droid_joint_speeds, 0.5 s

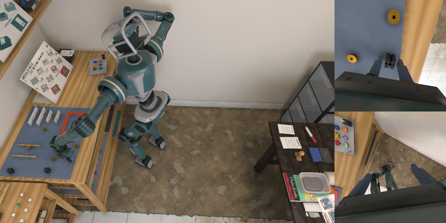R joints 147 80 -125 121 -71 103 -117, 331 -357 287, 1 1 -100, -39 -92 -1, 110. L joints 46 117 -90 103 -78 48 -94, 168 608 41, -1 1 -100, -97 -25 0, 40. Torso joints 390. Base. Camera -688 826 1402, 30 -51 -81, -86 -50 0

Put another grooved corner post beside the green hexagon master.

[0.00, 0.00, 0.00, 0.00, 0.00, 0.00, 0.00, 0.00, 0.00, 0.00, 0.00, 0.00, 0.00, 0.00, -0.02, 1.00, 0.000, 0.000, 0.000, 0.000]
